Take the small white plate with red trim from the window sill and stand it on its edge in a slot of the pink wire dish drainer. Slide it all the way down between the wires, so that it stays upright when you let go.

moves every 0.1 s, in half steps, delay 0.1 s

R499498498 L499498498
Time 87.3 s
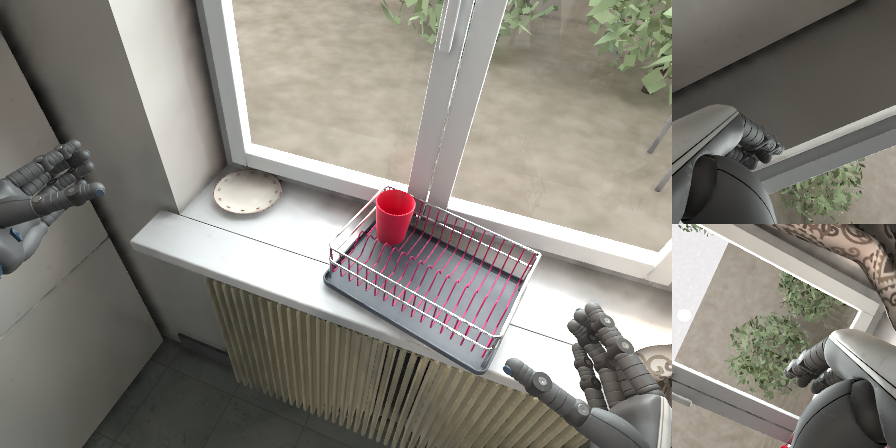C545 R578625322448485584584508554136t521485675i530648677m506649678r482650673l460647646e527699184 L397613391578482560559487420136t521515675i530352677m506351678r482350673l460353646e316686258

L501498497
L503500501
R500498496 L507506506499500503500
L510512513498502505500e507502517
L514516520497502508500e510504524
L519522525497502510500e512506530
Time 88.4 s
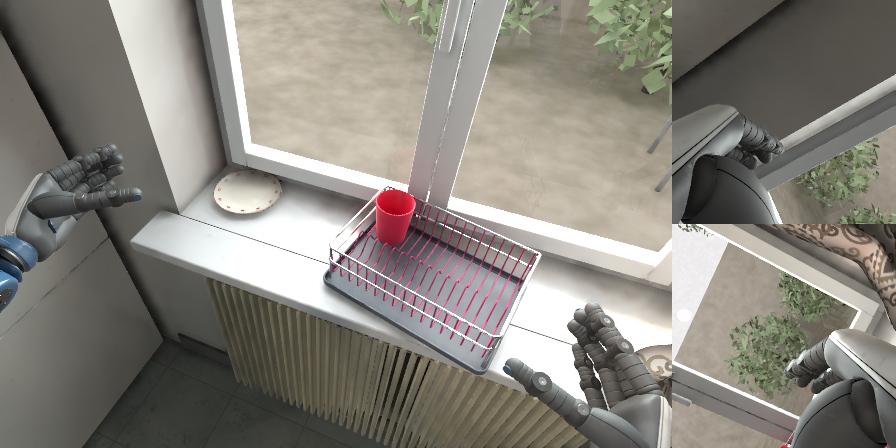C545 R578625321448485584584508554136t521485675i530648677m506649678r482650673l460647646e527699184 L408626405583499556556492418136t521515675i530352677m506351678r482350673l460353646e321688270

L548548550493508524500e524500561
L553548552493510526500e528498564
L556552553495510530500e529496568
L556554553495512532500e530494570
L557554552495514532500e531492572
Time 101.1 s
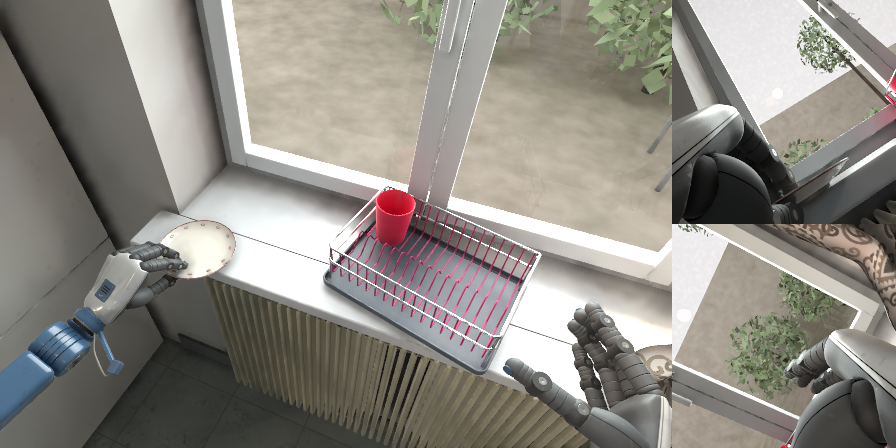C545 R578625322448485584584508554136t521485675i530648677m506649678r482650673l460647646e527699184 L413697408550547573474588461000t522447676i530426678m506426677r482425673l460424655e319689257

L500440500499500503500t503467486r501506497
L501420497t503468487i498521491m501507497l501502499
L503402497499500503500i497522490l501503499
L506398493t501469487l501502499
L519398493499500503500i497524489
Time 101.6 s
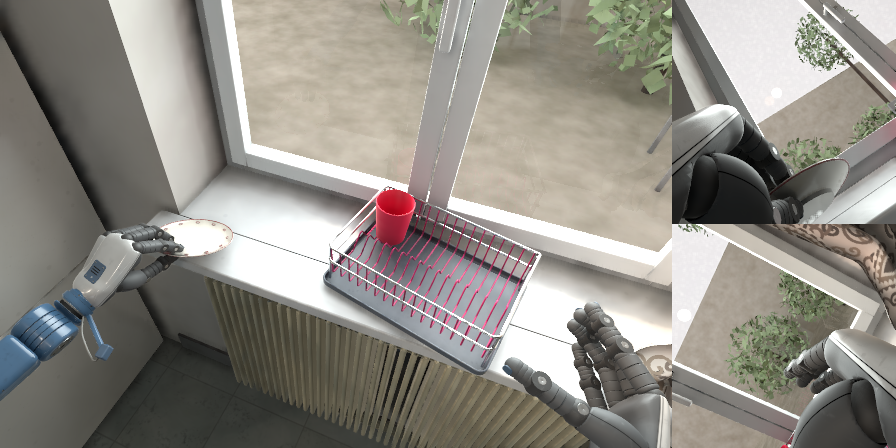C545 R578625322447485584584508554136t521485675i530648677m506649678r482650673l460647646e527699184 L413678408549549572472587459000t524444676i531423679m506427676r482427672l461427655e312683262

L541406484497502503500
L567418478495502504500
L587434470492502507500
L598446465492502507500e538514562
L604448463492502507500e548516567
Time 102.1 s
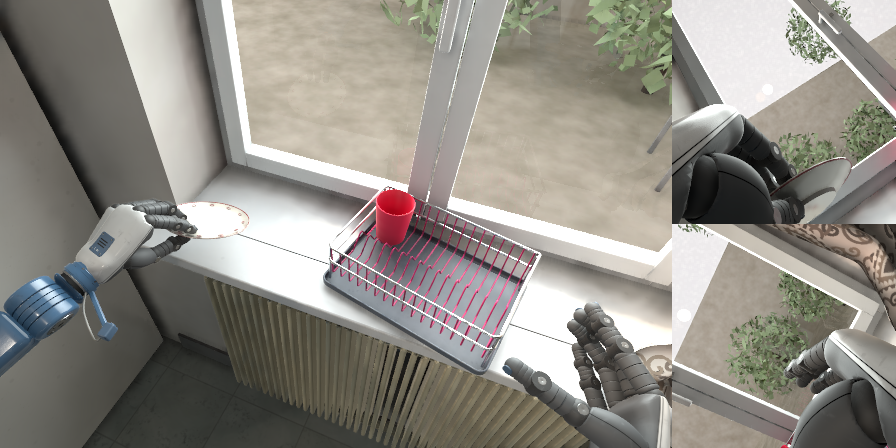C545 R578625322448485584584508554136t521485675i530648677m506649678r482650673l460647646e527699184 L430660402547557568467582454000t525445676i534424679m507427676r482426672l461427655e314682275

R500498496 L604452463492502507500
L604450463492504507500
L602452464492504507500
L602452464492504507500t498468487i494524489m500506497l501501500
L602452464490502508500
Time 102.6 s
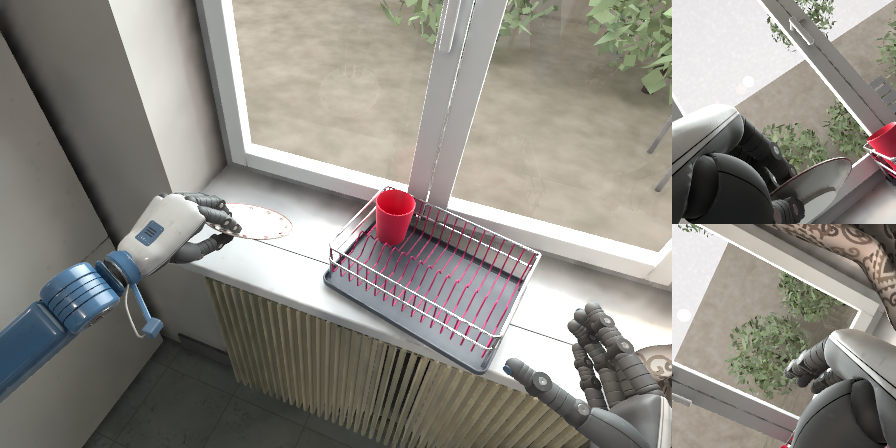C545 R578625322448485584584508554136t521485675i530648677m506649678r482650673l460647646e527699184 L456650394543566562460575447000t525446676i537425678m507427677r482426672l462427655e333687294

L602452464490502506500t497467486i491522490
L603450466490504506500e616500581
L603452467490504508500e622492579
L603452468490504508500e630488573
L604454469490504508500e637484564
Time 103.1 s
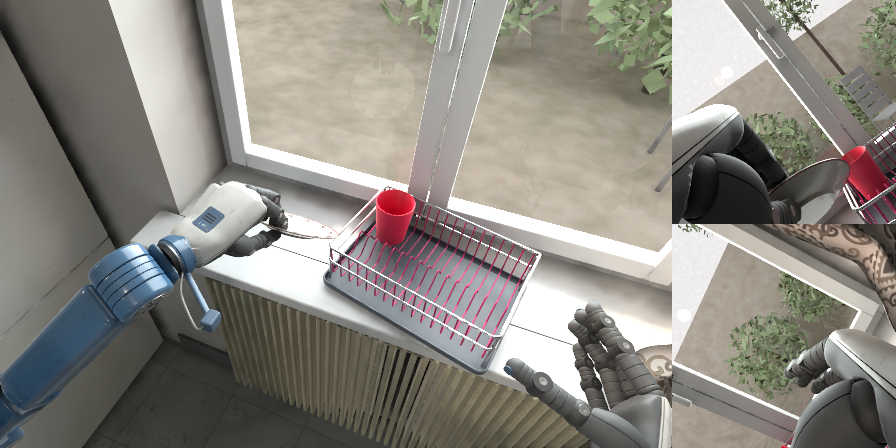C545 R578625321448485584584508554136t521485675i530648677m506649678r482650673l460647646e527699184 L483639385538575554454566441000t520445676i525424678m506427677r482427672l461428655e364687313

L605456471488504509500e640474559
L606456475488502509500e642464553
L608458479487502510500t504468487m500505497r501502499
L608460485487504510500
L610462491485504512500
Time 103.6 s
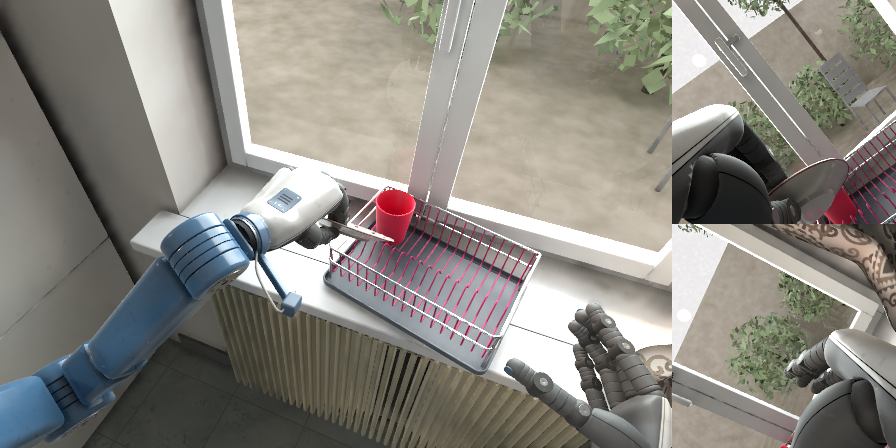C545 R578625321448485584584508554136t521485675i530648677m506649678r482650673l460647646e527699184 L510630380532584544447554435000t520444676i525424678m506427677r483427672l462427655e400678326

L610466495484504513500
L611470503482504514500
L611476514480504514500
L613482524479504517500
L610488534477502518500t504469487r500501500l500501500
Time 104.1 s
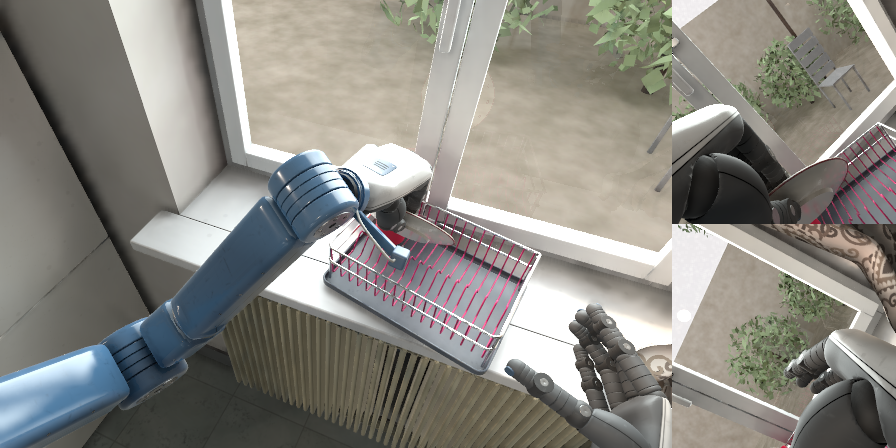C545 R579625321448485584584508554136t521485675i530648677m506649678r482650673l460647646e527699184 L539625381519594527438533429000t520444676i525424678m506427677r483427672l462427655e432658332

L605492538477502518500e587390524
L598496536478504515500e559376541
L581494535483502511500e535378544
L557494529487500505500e521404532
L532496520492500501500e512438519
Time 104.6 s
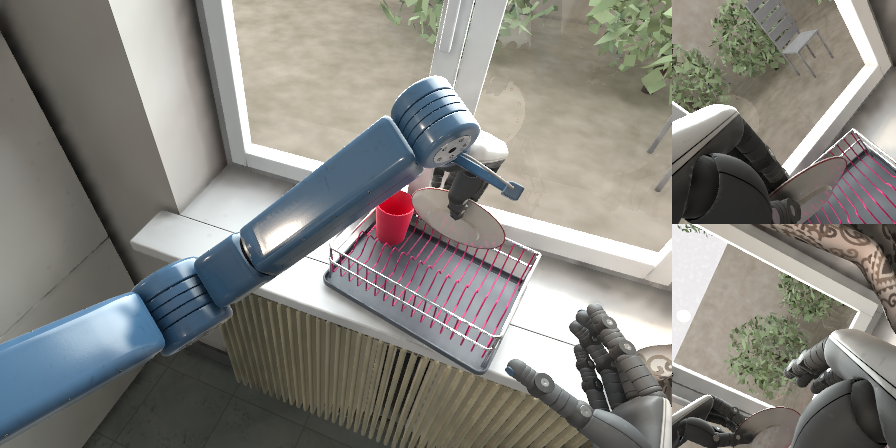C545 R579625321448485584584508554136t521485675i530648677m506649678r482650673l460647646e527699183 L563625387504600508433508426000t520444676i525424678m506427677r483426672l461428655e448628339

L510498509
hold
Li503524489r500502499
hold
hold
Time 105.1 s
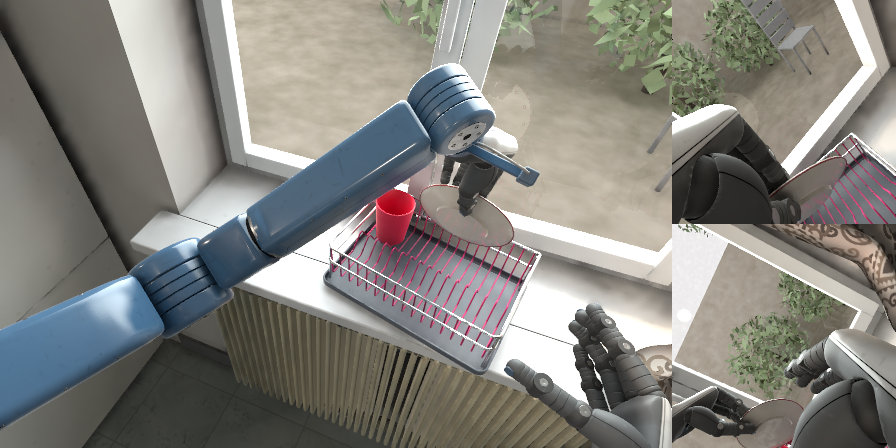C545 R578625321447485584584508554136t521485675i530648677m506649678r482650673l460647646e527699183 L564625388504600506433507426000t520444676i526425678m506427676r483426672l461428655e448625341

hold
L496496501
L494496502
hold
L496496500
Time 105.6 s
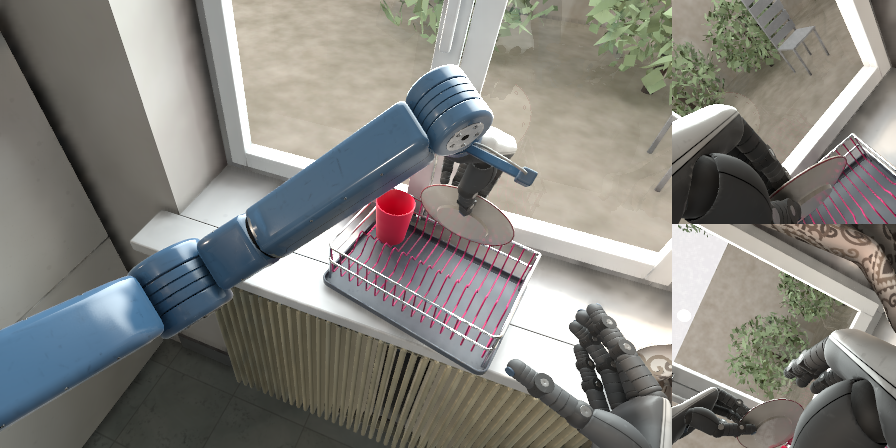C545 R579625321448485584584508554136t521485675i530648677m506649678r482650673l460647646e527699183 L564625389505600506433508426000t520444676i526425678m506427676r483426672l461428655e448626341

hold
hold
L506510509498500501500
L515528522495500504500
L526552539492502507500m500504498l500501499
L532566548491502506500
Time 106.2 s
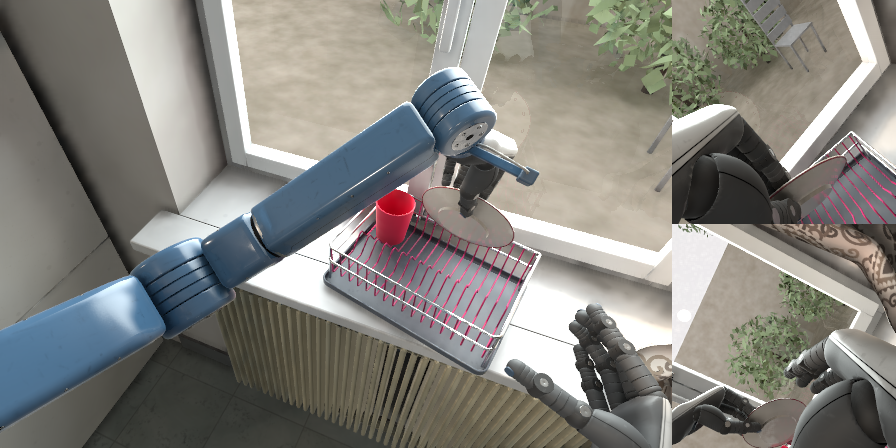C545 R578625321448485584584508554136t521485675i530648677m506649678r482650673l460647646e527699183 L567631393501600503432503426000t520444676i526425678m506427677r483426672l461428655e451623339

L532574548493502505500e524460495
L528574543496500501500e513460501
L519568538e508470503
L513562527e506484500
L506544519e506490500
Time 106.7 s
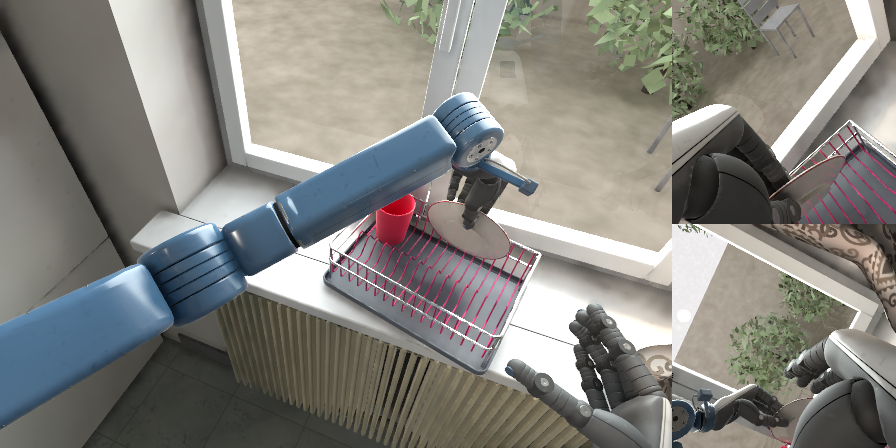C545 R579625321448485584584508554136t521485675i530648677m506649678r482650673l460647646e527699183 L575650402498600498432497427000t520444676i526425678m505427677r483426672l461428654e455615339

L502526510r500501500e504490500
L498510505
hold
hold
hold
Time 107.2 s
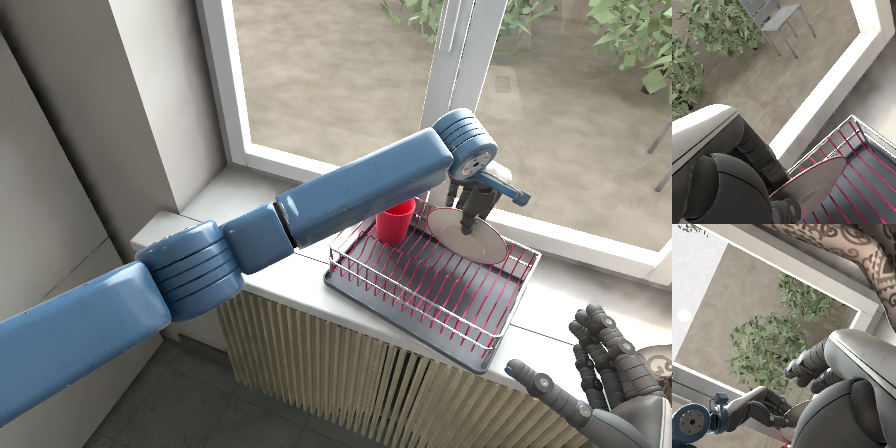C545 R578625321448485584584508554136t521485675i530648677m506649678r482650673l460647646e527699183 L576654404499600499432498427000t520444676i526425678m505427677r482426673l461428654e454615340

hold
hold
hold
L495494498
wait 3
L500496504503500497500t502484495i502513495m500502499r500501500
L504494509509498494500t500501500i500501500m500501500r500501500
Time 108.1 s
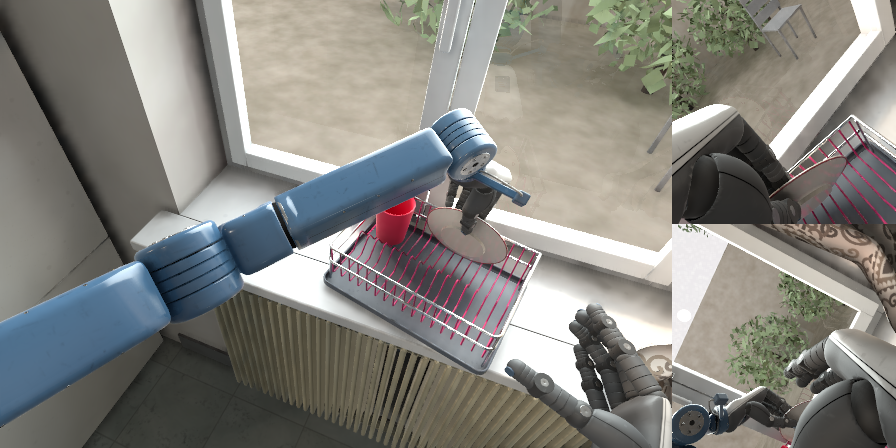C545 R579625321448485584584508554136t521485675i530648677m506649678r482650673l460647646e527699183 L576654404499600499432498427000t520445676i526425678m505427677r482426673l461428654e454615340

L505494513513498490500i499500500m500499500r500499500l500499500
L505494513516496487500i499500500
L504494516519496482500t500499499i500500499m500499499r500498500l500498500
L504494516520496481500t500500499i500499499m500499499l500498500
L503494514524496480500t500504500i499495500m500495500r500494500l500494500
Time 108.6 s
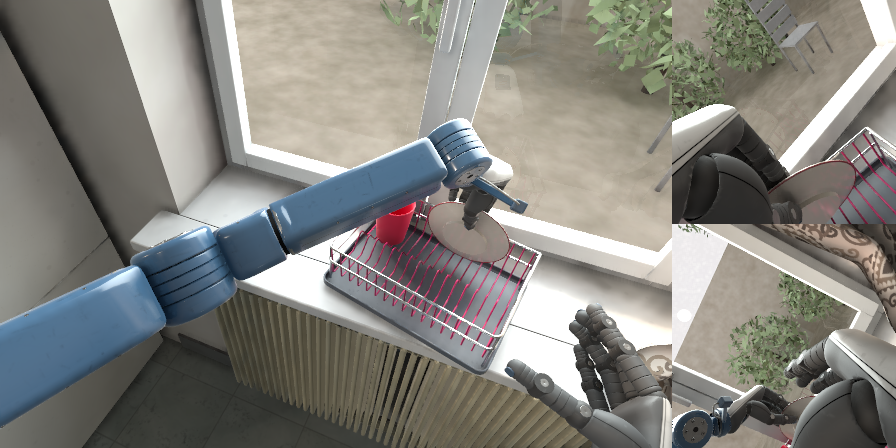C545 R579625321448485584584508554136t521485675i530648677m506649678r482650673l460647646e527699183 L579653409509599512435515426002t520447676i526422678m505425677r482424673l461427654e448622342

L504492511525494477500t501509500i501489500m500489500r500490499l499490500
L502494510523494478500t501512500i503486499m500486501r500488499l499487501
L501494508520496481500t501511500i504492499m500491501r500491500l499489501
L502496510517496484500t501506500i503498500l501491501
L504498511515498488500t501502501i501502501r500499500l501494500
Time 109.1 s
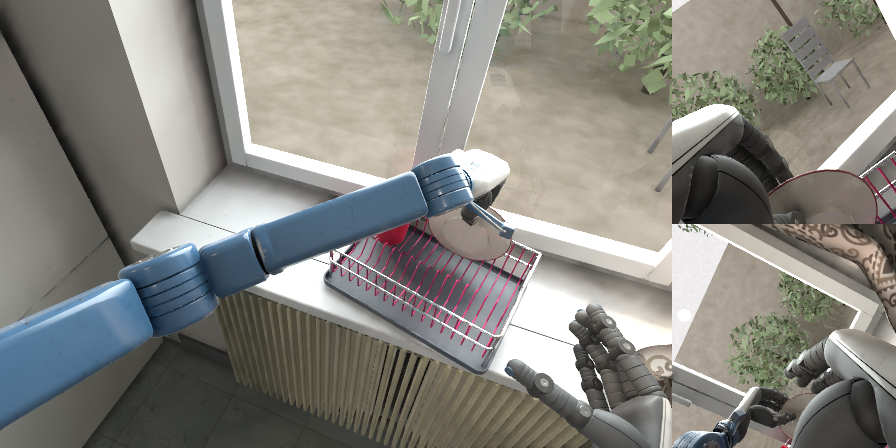C545 R579625321447485584584508554136t521485675i530648677m506649678r482650673l460647646e527699183 L581651413525592531443540428030t521461676i529408677m505410677r482410672l460411655e441632343

L507500512512498491500t501500501
L508500514508500493500t500499501i500501500
L507502512506500493500t500498500
L505500513505500496500t500497500
hold
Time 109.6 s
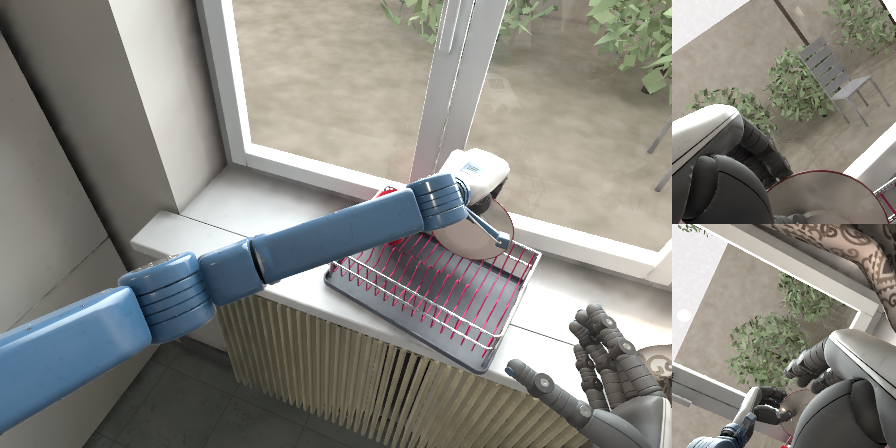C545 R579625321448485584584508554136t521485675i530648677m506649678r482650673l460647646e527699183 L583651417530587538446549431029t521460677i530410678m505410678r482410672l461407655e442633342

Lt500495499i500503499r500504500l500504500
Lt501491498i500505499m500502500r500506500l500506500
Lt501489497i500506498r500502500
Lt501490498r500501500
Lt500496499i500502500m500500499l500499500
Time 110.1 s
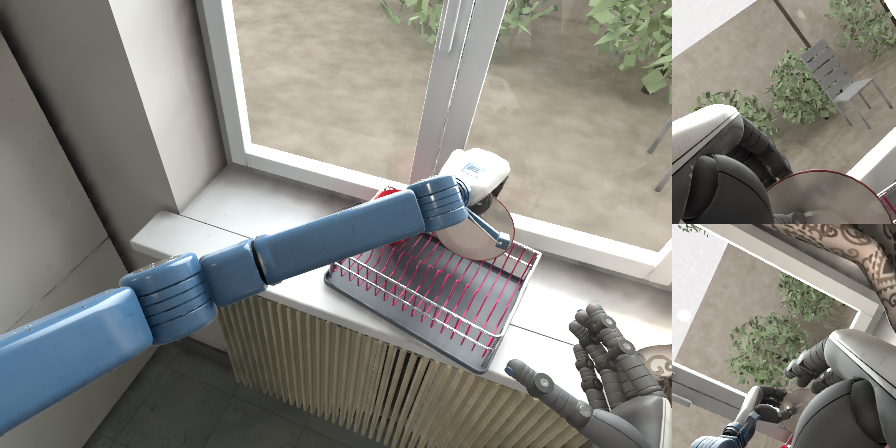C545 R578625321448485584584508554136t521485675i530648677m506649678r482650673l460647646e527699183 L584651418530587539446549432025t522458676i530411678m505412678r482412673l461412655e442633342

L497498499t500501500i500499500m500499500r500501500l500498500
Lt500502500i500499500m500498500r500500499l500498500
L495500498i500499500m500498501r500499500l500498500
hold
Lm500499500
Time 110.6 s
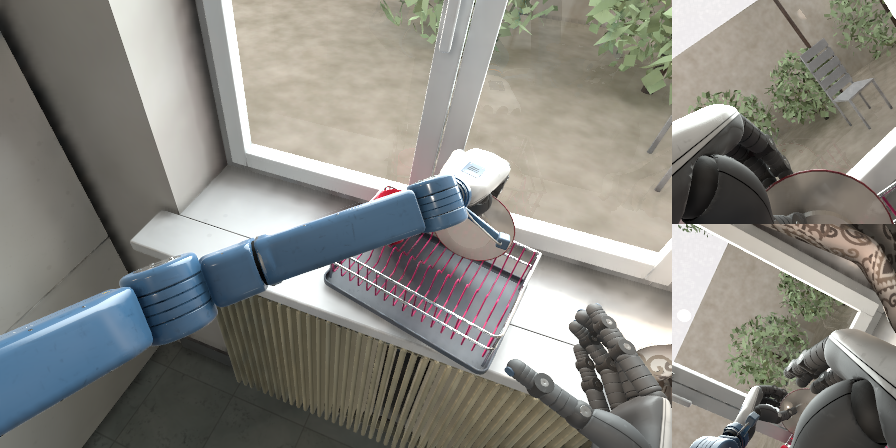C545 R579625321448485584584508554136t521485675i530648677m506649678r482650673l460647646e527699183 L584651417530587539446550432028t522459676i530409678m505410678r482410673l461410655e442634342

hold
Lt500502501
hold
L499498498
L504498494
L509496490
L512496487
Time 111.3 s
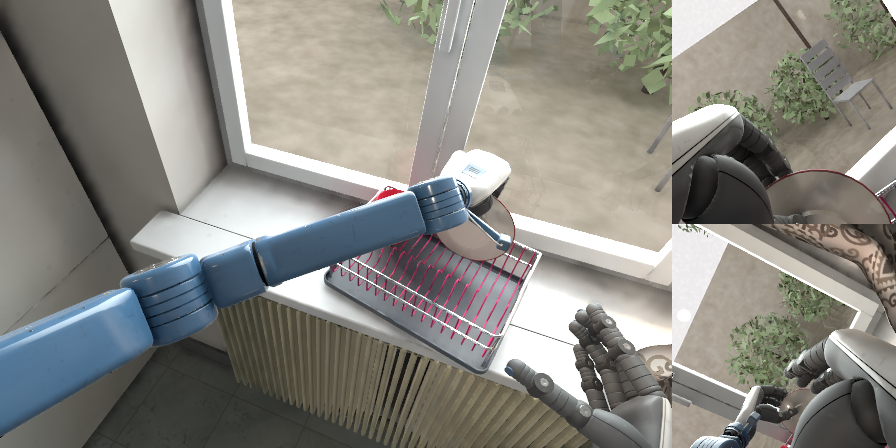C545 R579625321448485584584508554136t521485675i530648677m506649678r482650673l460647646e527699183 L585651417531587539446550432031t521461677i530409678m505410677r482410673l461409655e443633341

L515494488
L516494487t500499499
L515494488e520486490
L510496492e517486493
L506496498
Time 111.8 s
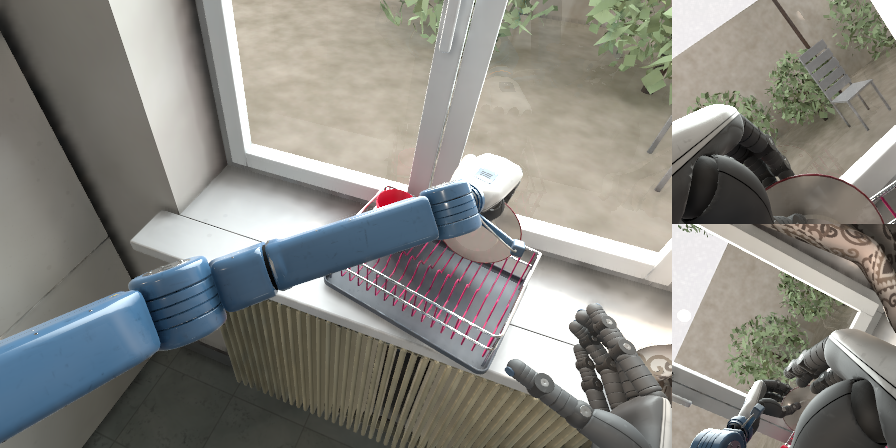C545 R579625321448485584584508554136t521485675i530648677m506649678r482650673l460647646e527699183 L589651414530587539446550432030t521461676i530409678m505410677r482410673l461409655e446632339

hold
hold
hold
hold
hold
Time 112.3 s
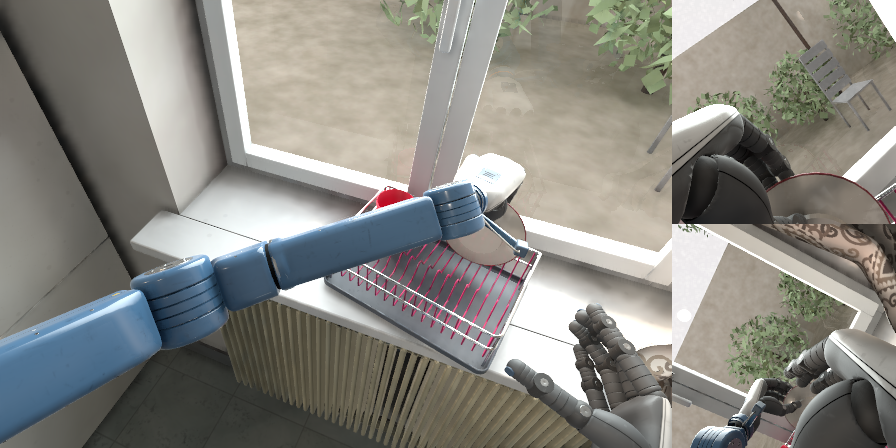C545 R579625321448485584584508554136t521485675i530648677m506649678r482650673l460647646e527699183 L590651414531587539446550432030t521461676i530409678m505410677r482410673l461409655e447631339

hold
Lt500499500m500499500r500498500l500497500
Lr500497500l500495500
hold
Li500499500m500498500r500498499l500497500
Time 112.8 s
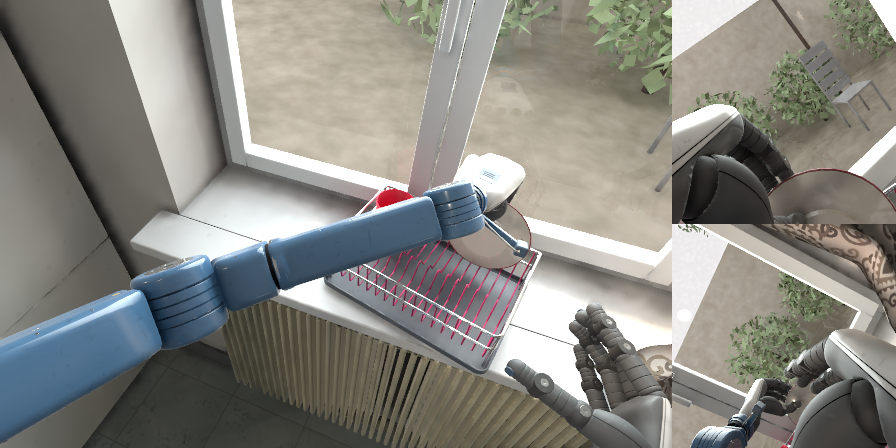C545 R579625321448485584584508554136t521485675i530648677m506649678r482650673l460647646e527699183 L590651414531587539446550432029t521460676i530409678m505409678r482408673l461405655e447631339

L497492499503500497500t500501500i500498500r500498499l500498500
L497488497505500496500
L497484497507500495500
L496482500507500495500
L495480498507500495500
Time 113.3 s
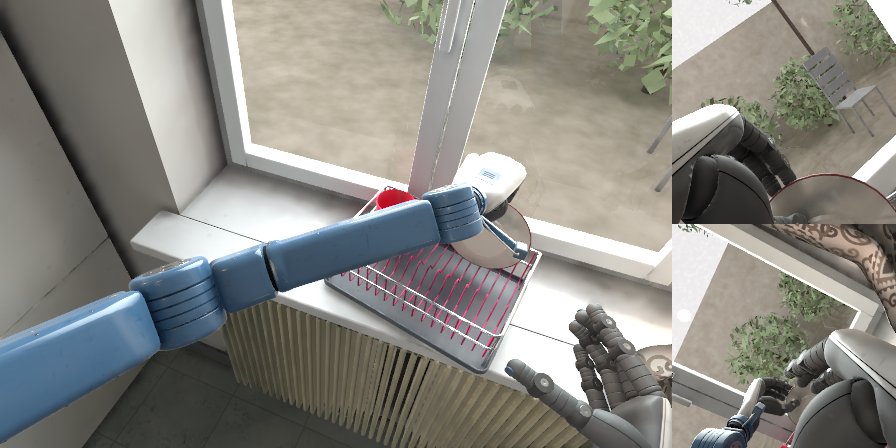C545 R579625321448485584584508554136t521485675i530648677m506649678r482650673l460647646e527699183 L590649414533584543448554434032t521460676i530407678m505407678r482406672l461403655e446632339

L493476494507500495500
L486462482
L475450469
L461444446
L447452426e459518516
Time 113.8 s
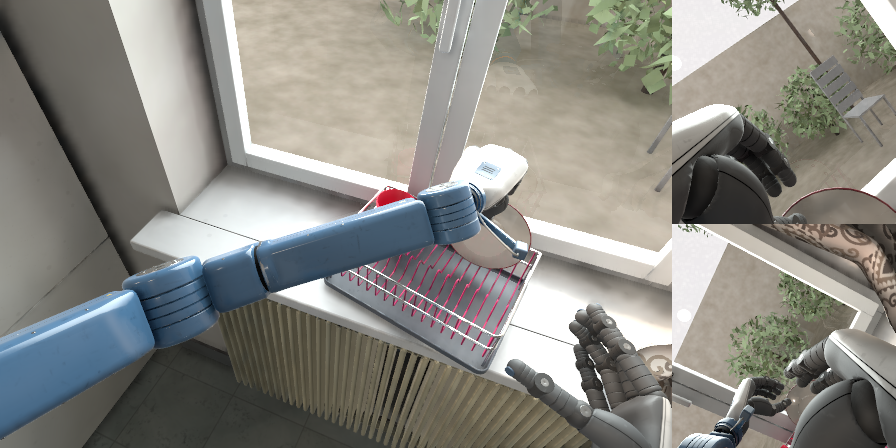C545 R579625321447485584584508554136t521485675i530648677m506649678r482650673l460647646e527699183 L586639408535582546450558436032t521460676i530407678m505407678r482406672l461403655e441635341

L441460416e458522514
L441466416e461522511
L453474430
L466480451
L481490473
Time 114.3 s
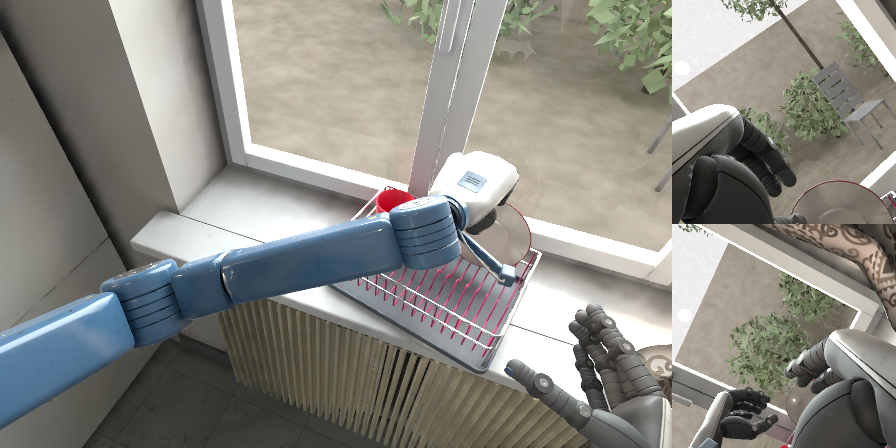C545 R578625321447485584584508554136t521485675i530648677m506649678r482650673l460647646e527699183 L574631390536581546450558436032t521461676i530407678m505407678r482406672l461403655e431641344

L489496489
hold
hold
hold
hold
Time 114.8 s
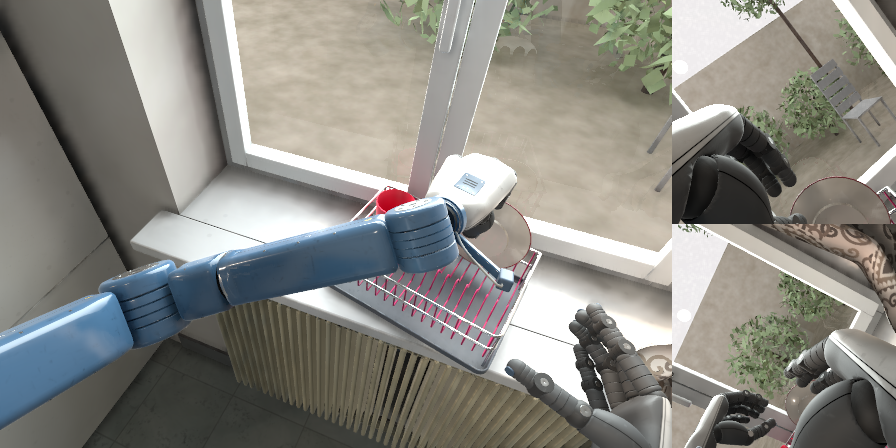C545 R579625321448485584584508554136t521485675i530648677m506649678r482650673l460647646e527699183 L573631389535582545449557435032t521461676i530407678m505407678r482406672l461403655e431641344

hold
hold
hold
hold
hold
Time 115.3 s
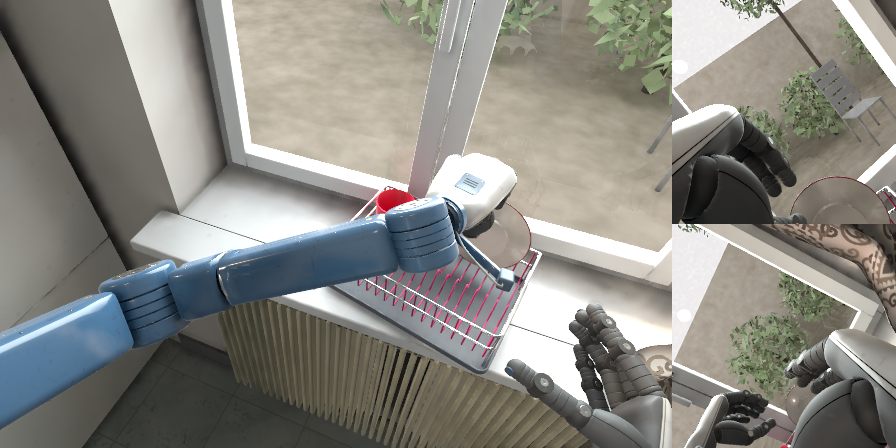C545 R579625321448485584584508554136t521485675i530648677m506649678r482650673l460647646e527699183 L573631389535582545449557435032t521461676i530407678m505407678r482406672l461403655e431641344

hold
hold
hold
hold
hold
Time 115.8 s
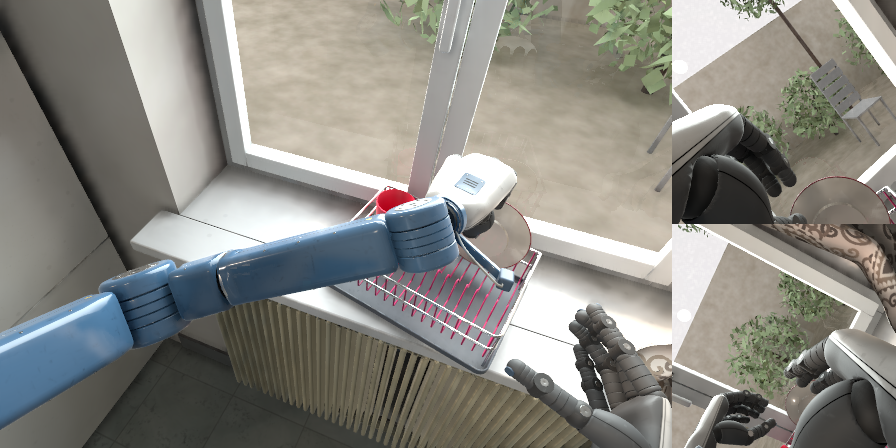C545 R579625321448485584584508554136t521485675i530648677m506649678r482650673l460647646e527699183 L573631389535582545449557435032t521461676i530407678m505407678r482406672l461403655e431641344

done
